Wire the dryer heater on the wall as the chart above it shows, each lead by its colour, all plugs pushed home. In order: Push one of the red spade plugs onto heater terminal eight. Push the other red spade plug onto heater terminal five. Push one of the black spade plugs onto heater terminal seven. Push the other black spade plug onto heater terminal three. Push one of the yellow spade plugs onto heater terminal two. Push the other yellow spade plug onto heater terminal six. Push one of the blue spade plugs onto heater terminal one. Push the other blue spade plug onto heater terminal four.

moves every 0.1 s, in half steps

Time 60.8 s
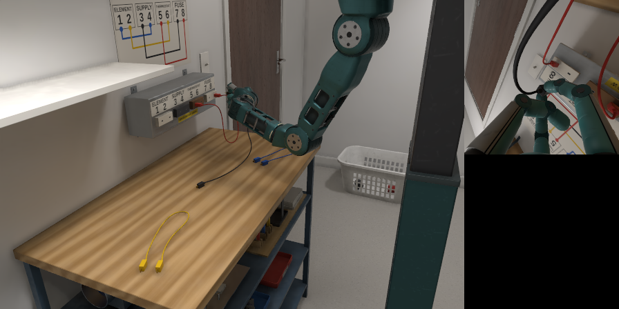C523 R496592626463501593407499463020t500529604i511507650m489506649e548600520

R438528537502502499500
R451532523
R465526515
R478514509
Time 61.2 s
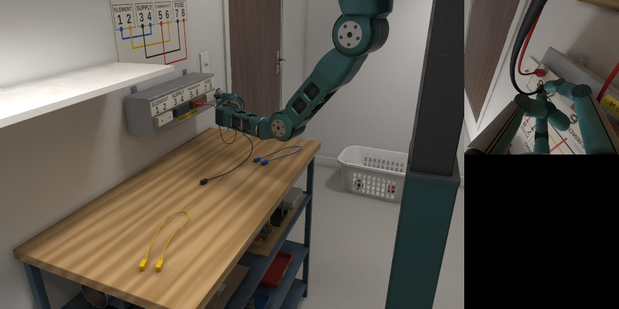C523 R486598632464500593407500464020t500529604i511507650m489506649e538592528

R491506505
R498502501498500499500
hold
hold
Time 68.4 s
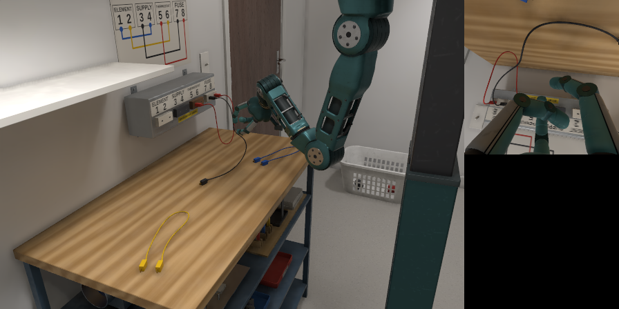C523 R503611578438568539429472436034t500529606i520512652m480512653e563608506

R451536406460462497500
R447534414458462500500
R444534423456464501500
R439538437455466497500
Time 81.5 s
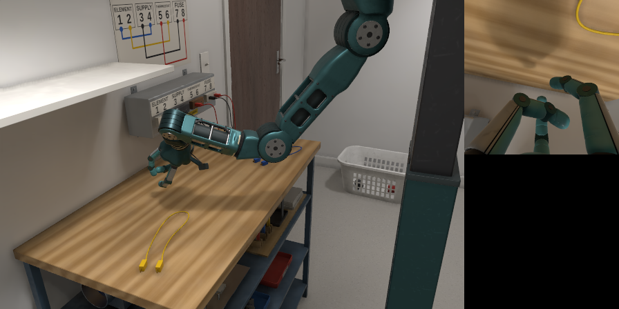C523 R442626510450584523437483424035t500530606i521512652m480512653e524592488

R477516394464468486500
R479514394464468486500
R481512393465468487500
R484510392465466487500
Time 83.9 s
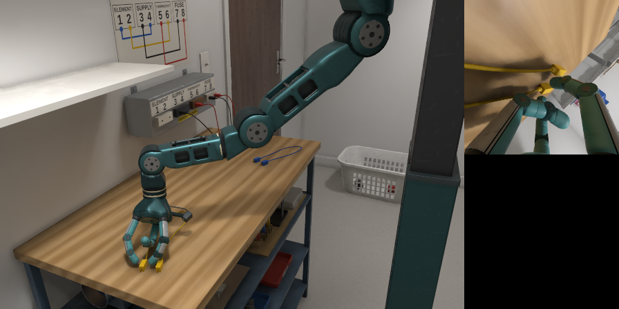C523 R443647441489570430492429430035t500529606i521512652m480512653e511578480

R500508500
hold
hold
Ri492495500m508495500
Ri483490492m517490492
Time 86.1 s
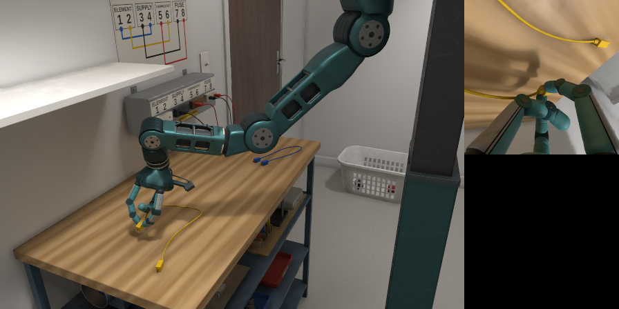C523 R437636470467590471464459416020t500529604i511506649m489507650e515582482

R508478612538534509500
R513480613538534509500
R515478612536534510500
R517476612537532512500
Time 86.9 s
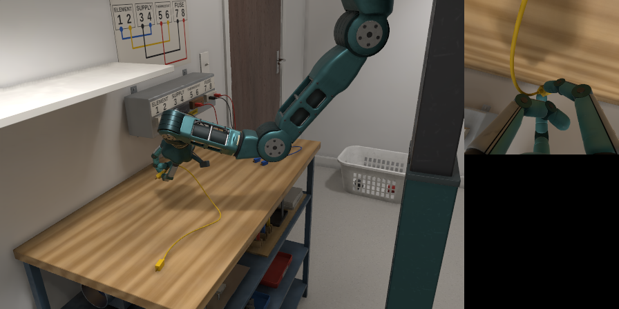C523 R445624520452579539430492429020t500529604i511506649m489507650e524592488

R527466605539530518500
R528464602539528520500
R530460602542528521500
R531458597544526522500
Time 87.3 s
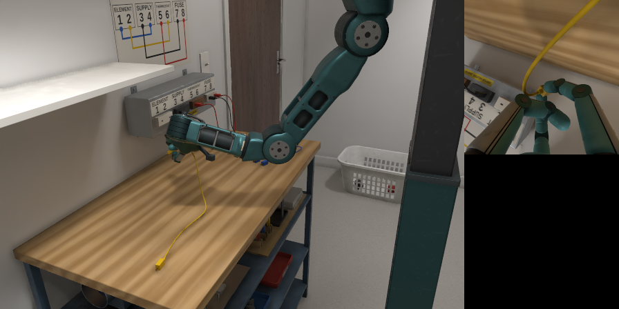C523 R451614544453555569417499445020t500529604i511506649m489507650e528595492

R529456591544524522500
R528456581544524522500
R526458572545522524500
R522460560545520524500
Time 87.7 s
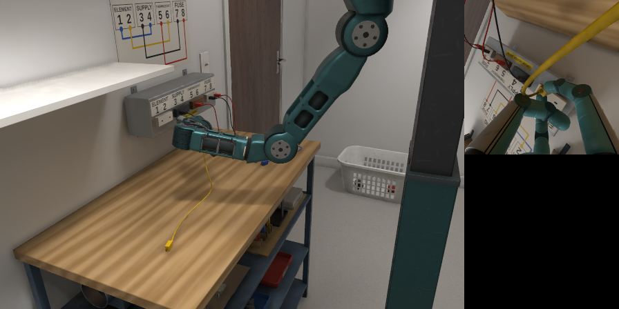C523 R458604561460521589409500459020t500529604i511506649m489507650e530596496

R514464546544518522500
R493472531534512517500
R475484520520506511500
R472494512508502506500
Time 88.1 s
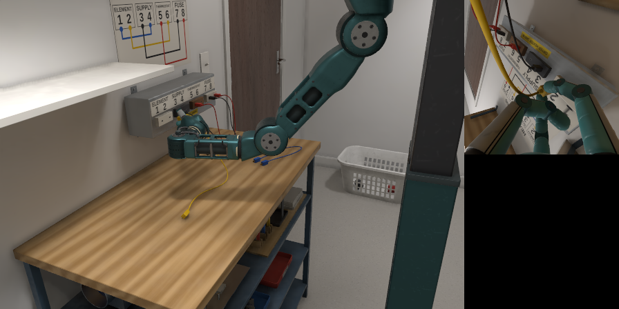C523 R455598568466497594406498466020t500529604i511506649m489507650e524592499

R479500508502502501500
R489500505
hold
hold
hold
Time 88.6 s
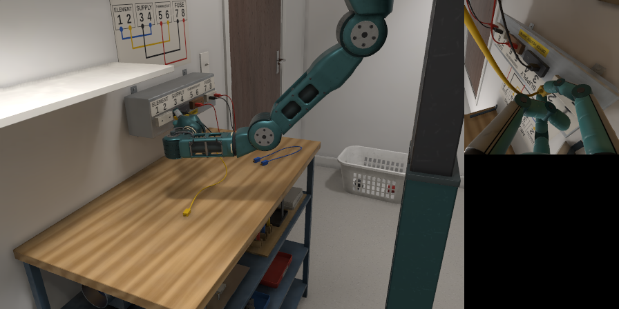C523 R454598569467496594406498467020t500529604i511506649m489507650e520588500

R496500501500496500500
R493502504500494500500
R493502504
R491500505
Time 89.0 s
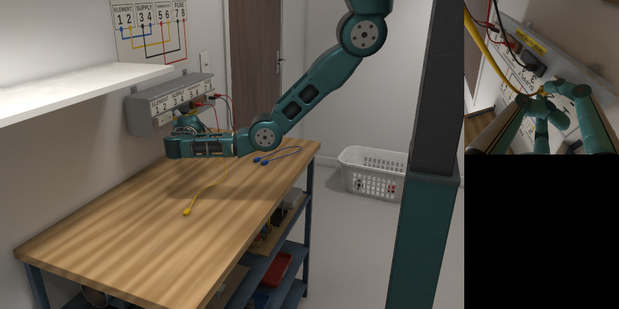C523 R452599569465496593407498465020t500529604i511506649m489507650e520588500

R491498505
R491500505
R491500505
R489500505
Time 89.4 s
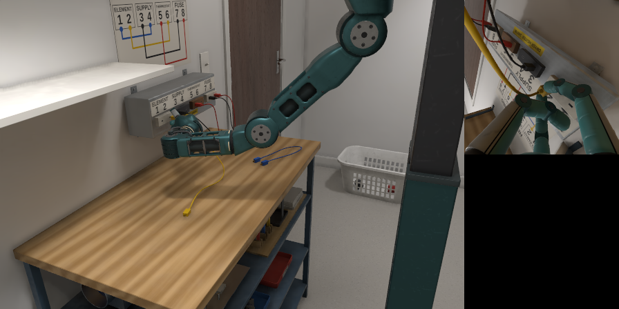C523 R450599570465496593407498465020t500529604i511506649m489507650e518586501

R489500505
R487498506
R489498505
hold
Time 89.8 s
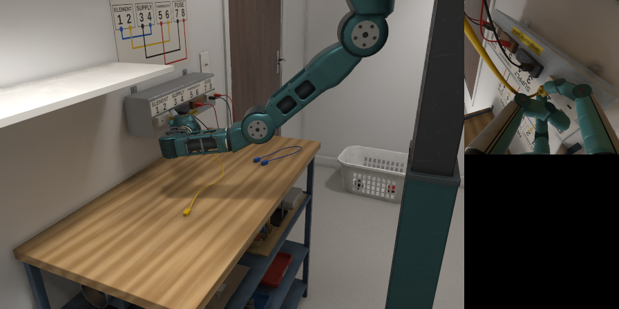C523 R449599571465496594406498465020t500529604i511507649m489506649e516584501

hold
hold
R492498507500498500500
R488498510498492499500
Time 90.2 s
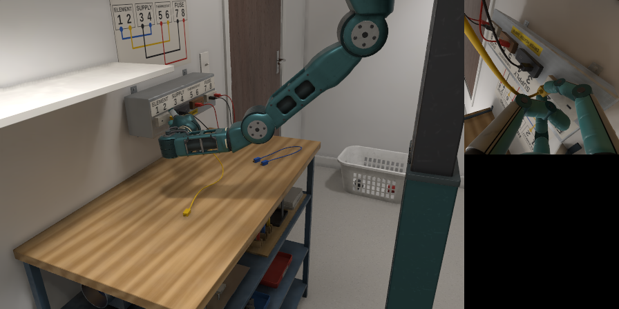C523 R449599571465497594406498465020t500529604i511507649m489506649e516584501

R487496512497486497500
R485496513499488496500
R479498515t500500501
R475498514t500500502
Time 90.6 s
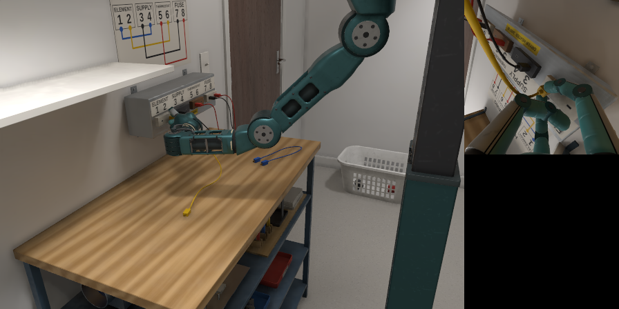C523 R448599572459499591409500459020t500529605i512507648m489506648e519587502

R484498509
R497502503500500500500
hold
hold
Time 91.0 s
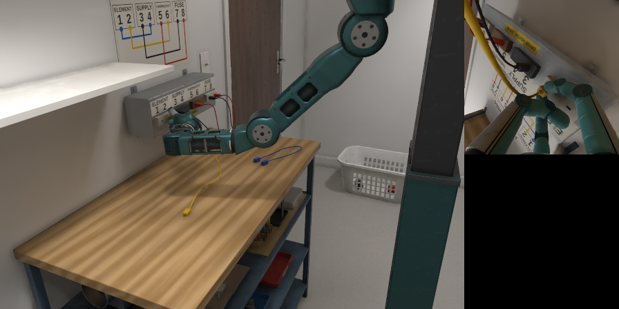C523 R448599572459498591409500459020t500529606i512507648m489506648e519587502

hold
hold
hold
R495498504500498500500t500500499i503502498m496502498
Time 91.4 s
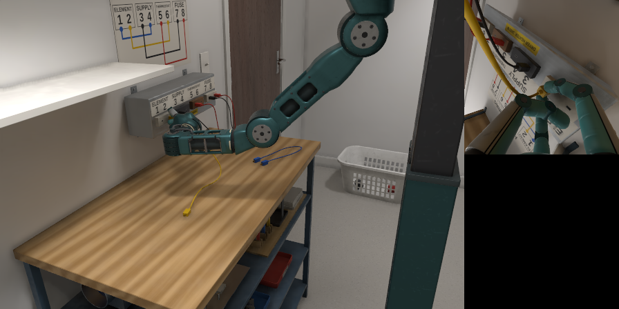C523 R448599572459498591409500459020t500530606i512507648m489506648e519587502

Ri508505499m492505499
Rt500500501i508505498m492505498
R496500501t500500501i508505498m492505498
Ri507504502m493504502
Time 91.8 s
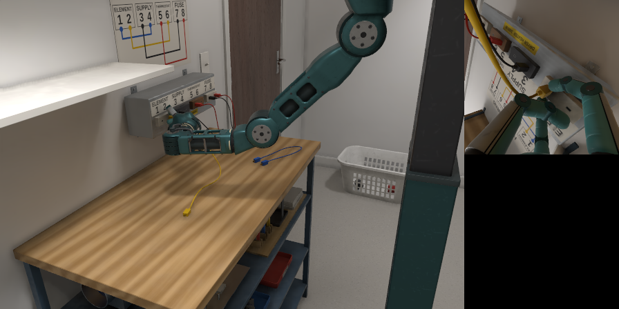C523 R447598573458498591409500458032t500530606i519511646m482511646e519587502

Ri502501504m497501504
Rt500500498i497498503m502499503
Ri497498503m503499503
Ri499499503m501499503
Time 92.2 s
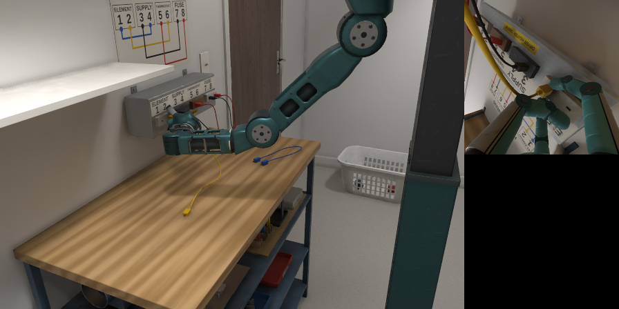C523 R447598573458498591409500458034t500530605i520512650m480512650e519587502

hold
hold
Rt500500501i501501502
Rt500500502i501501503
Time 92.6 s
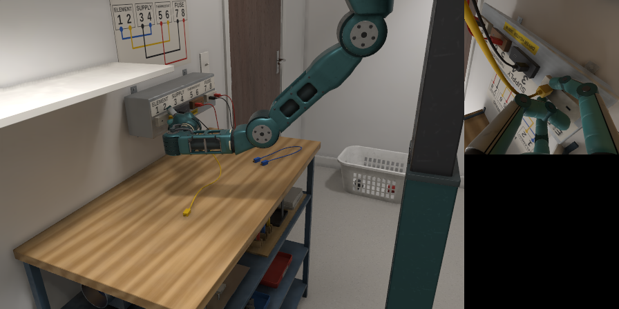C523 R447598572458498591409500458034t500530605i520512652m479512652e519587502

R500500500i502501503
R507500496i503502502
R517502489i504502501
R527502473i502501499
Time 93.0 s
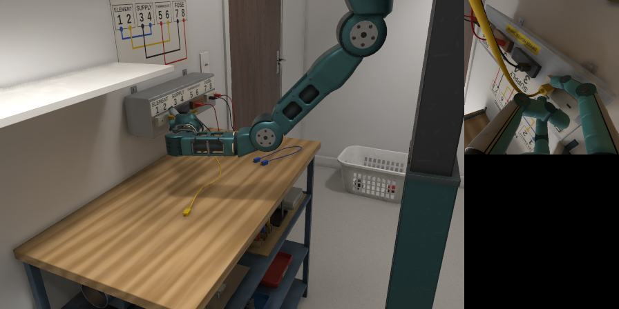C523 R449599571458499591409500458036t500530606i522513655m479512652e521589501

R535502456i499500498
R533500444i498499498
R524500441498502501500
R514498442490502495500
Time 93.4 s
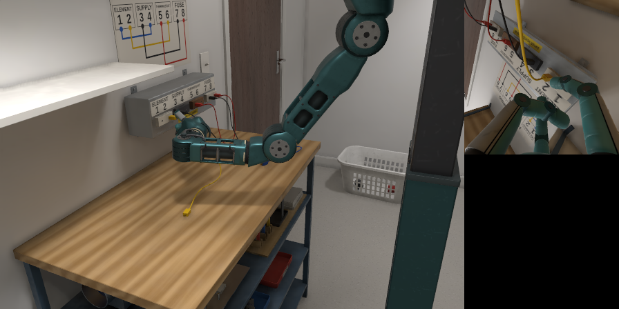C523 R456599558459501591409499459035t500530607i521512652m479512652e529595495

R504500449482502489500
R486498473475502485500
R474498495472500483500
R481498506473498485500
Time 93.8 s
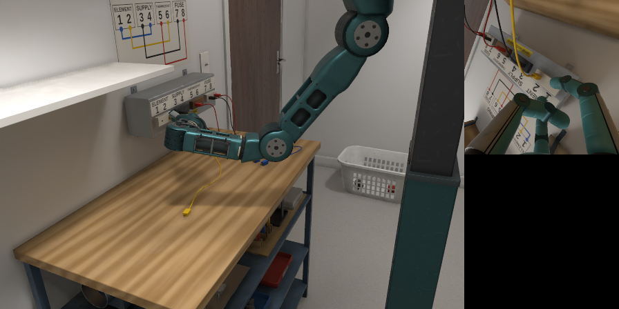C523 R453599553460519590409502459035t500530606i521512652m479512652e526593493

R497500503477496486500
R513498496484496490500
R522498489490498495500
R516500491
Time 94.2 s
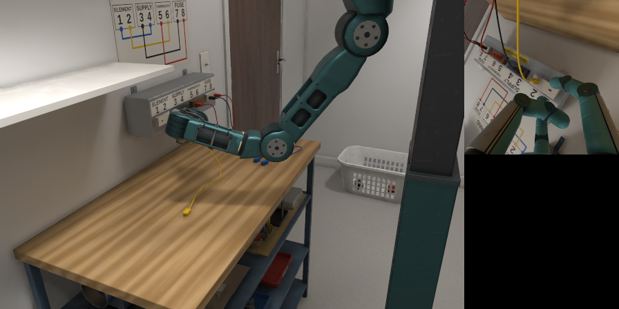C523 R455599552460534585410503457035t500530606i521512652m479512652e527594493

hold
hold
hold
hold
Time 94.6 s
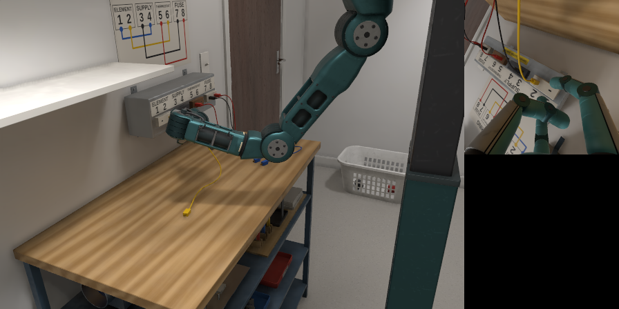C523 R455600552460534585410503457035t500530606i521512652m479512652e527594493

hold
R500500500
Re502488501
Re504478501
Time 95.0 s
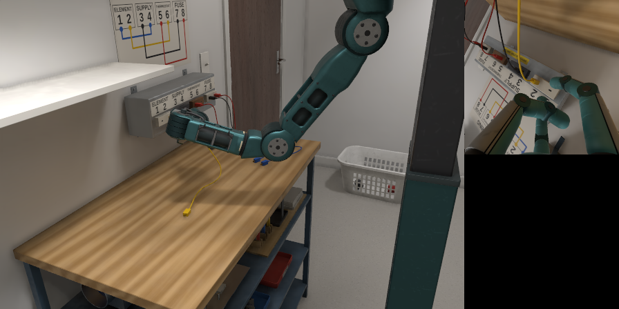C523 R455600552460534585410503457035t500530606i521512652m479512652e527593493

Re506472500
Re506470500
Re506468500
Re504466501
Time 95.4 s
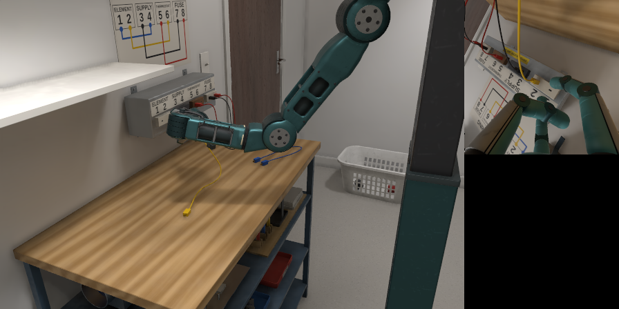C523 R456600552460534585410503457035t500530606i521512652m479512652e528587493

Re504468501
R500500500e502472499
Re502480499
R500498500
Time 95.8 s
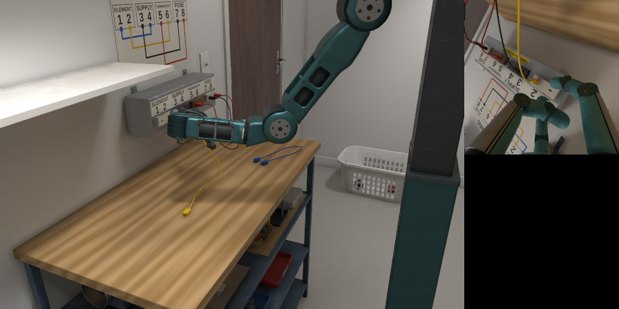C523 R456600552460534585410503457035t500530606i521512652m479512652e529581493

hold
hold
hold
R504498484493494498500
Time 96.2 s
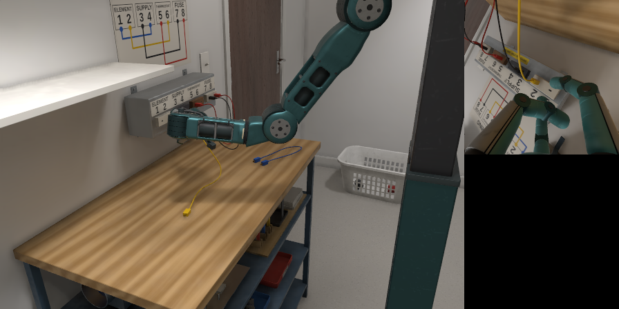C523 R456599552460535585410503456035t500530607i521512652m479512652e529581493

R509498466486486494500
R513498446476478490500
R517500430467470489500
R516502428465464487500
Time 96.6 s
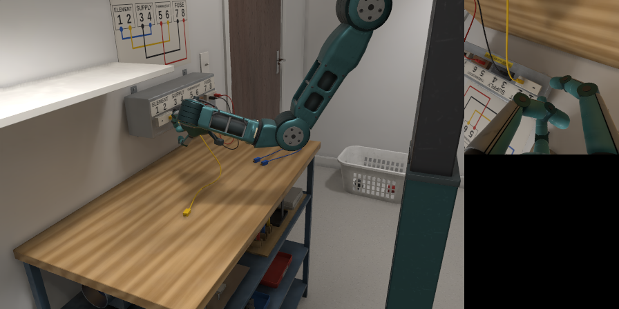C523 R458600541450550571418499443035t500530606i521512652m479512652e536585491

R516506435464464486500
R513512444462464486500
R509518452462462486500
R504524457462462486500
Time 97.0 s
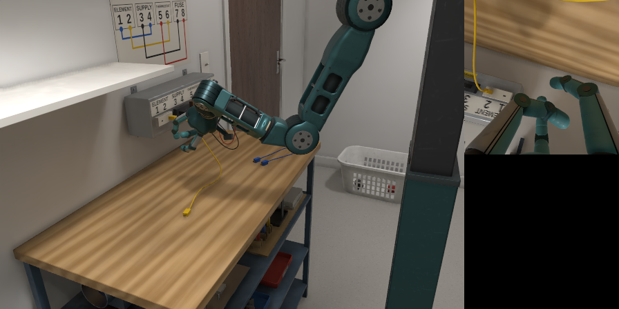C523 R460604526441573534439486422035t500530606i521512652m479512652e542588492

R503530460462464486500
R503536462462466486500
R505544461460466485500
R508548462458468485500
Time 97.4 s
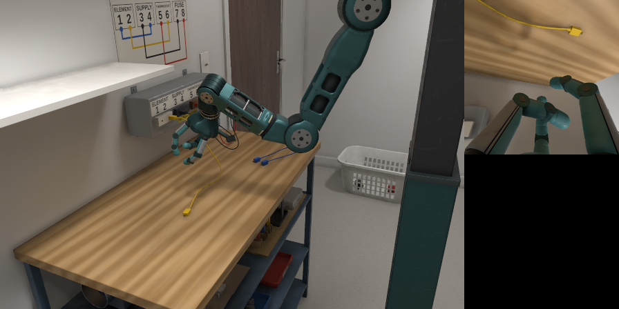C523 R461611517444583500456471415035t500530606i521512652m479512652e543589495

R509548462456472486500
R509548462456472484500
R509546462456472484500
R508538462456472484500
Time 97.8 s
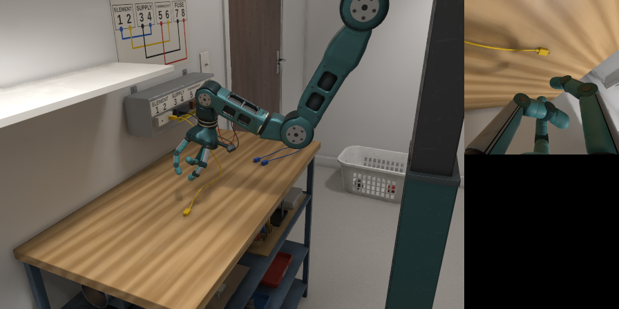C523 R464623506460581458470445422035t500530606i521512652m479512652e542588500

R504534465458472485500
R500538471461472489500
R496546478468472491500
R498546488482482495500
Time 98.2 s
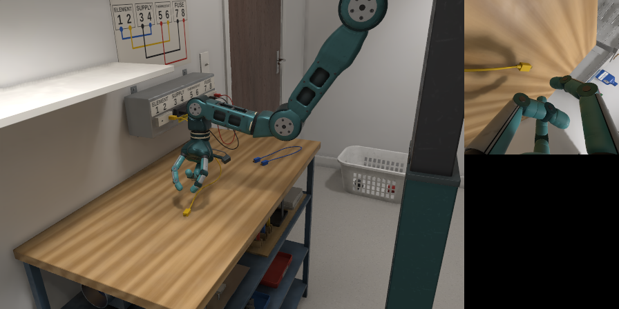C523 R464631500478569431480428434035t500530606i521512652m479512652e536584506

R501538496493494498500
R502522499
R502506499501500502500
hold
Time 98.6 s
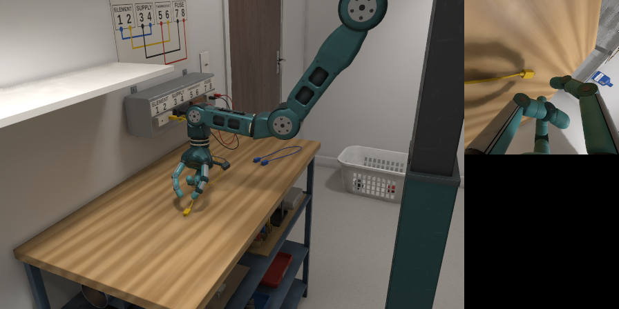C523 R464635499479568430481427435035t500530606i521512652m479512652e535583506

R500500500
R498502501
R499510502502500499500
R499520504504502499500
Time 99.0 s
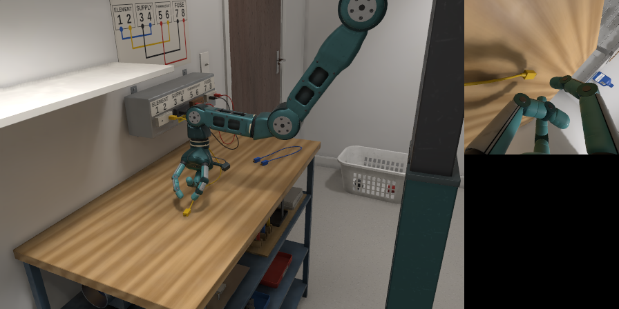C523 R464637500479569430480427434035t500530607i521512652m479512652e535583506

R499530502504502499500
R499536502506502498500
R497538503506502498500
R499536502
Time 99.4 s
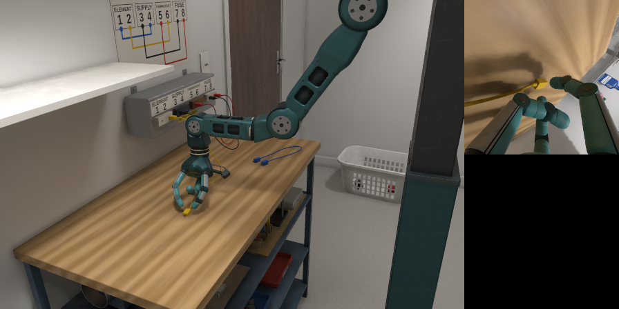C523 R464645500479571433479430432035t500530606i521512652m479512652e534583506

R501526502
R501516502
hold
R500502500
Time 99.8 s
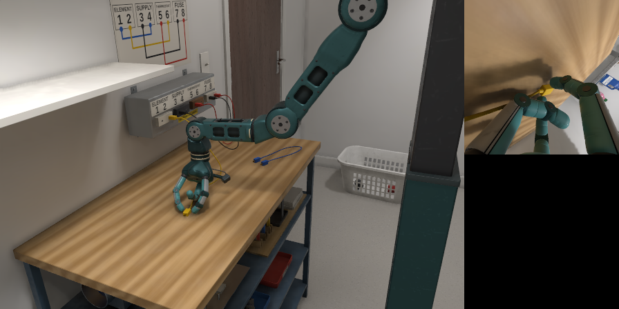C523 R464648500479571433479430432035t500530606i521512652m479512652e534582506

hold
hold
Ri491495500m508495500
Ri484490492m517490492
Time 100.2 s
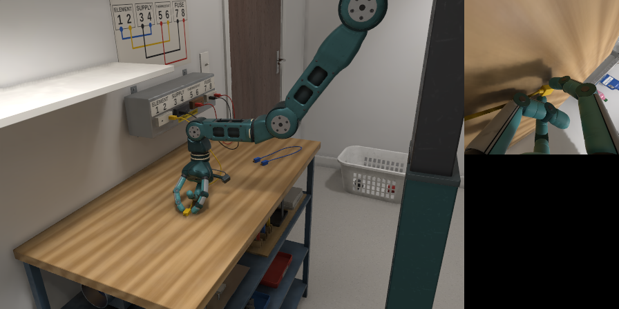C523 R464648500479571433479430432029t500530606i517510653m483510653e534582506

Ri483490491m517490491
Ri483490489m517490489
Ri483490489m517490489
hold
hold
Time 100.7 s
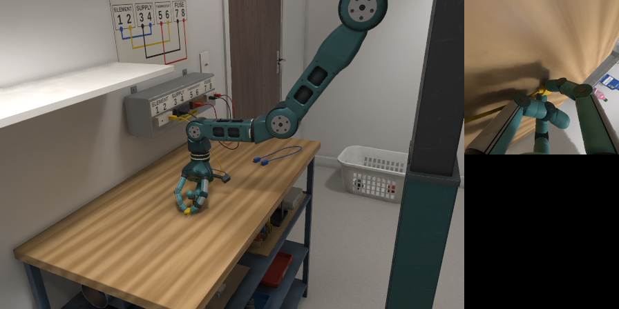C523 R464648500479571433479430432024t500530606i514508650m487508650e534582506

hold
hold
R500488500
R503472503500502500500
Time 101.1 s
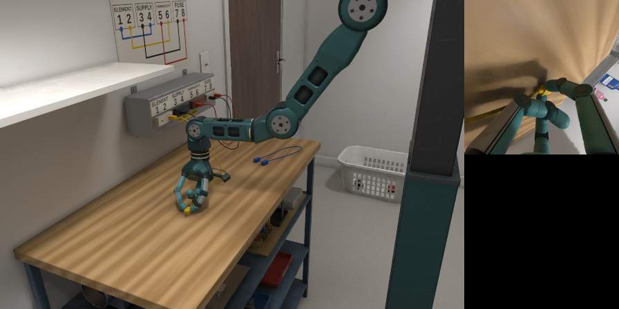C523 R464647500479571433479430432024t500530606i514508650m487508650e534583506

R516450518505510503500
R530434537510520505500
R552434555511530507500
R569442569512540511500
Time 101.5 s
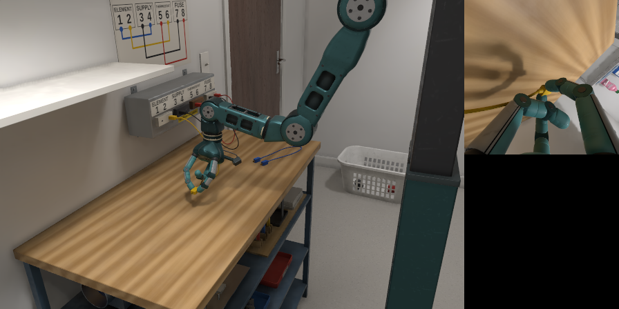C523 R471633510464575444469434432024t500530607i514508650m487508650e544588505

R577446575512544511500
R575446576510544512500
R571446577506542515500
R566446581503542516500
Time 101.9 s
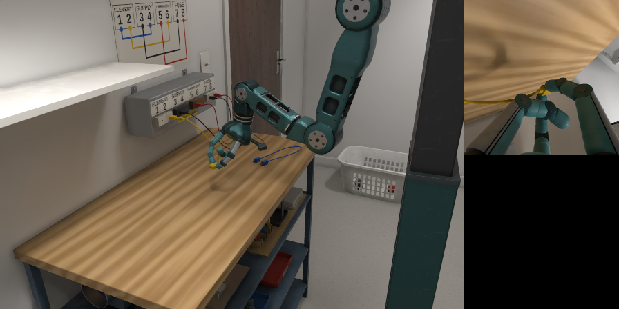C523 R487621527441573465455434440024t500530606i514508650m487508650e561593502

R557446587501542516500
R548446592499540519500
R541446596499538519500
R534446599499538519500
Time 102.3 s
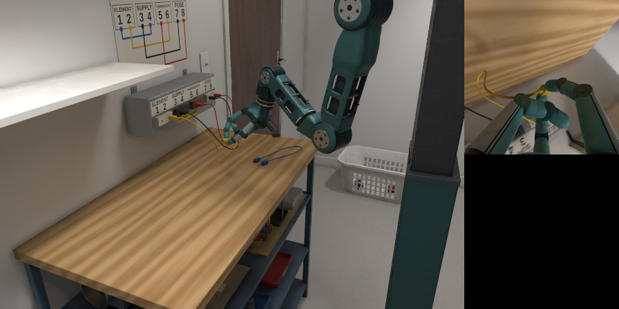C523 R496609548424563485449427454024t500530606i514508650m487508650e566594504

R525446599499538519500
R521446598499536517500
R516448602498536515500
R511452605496536514500
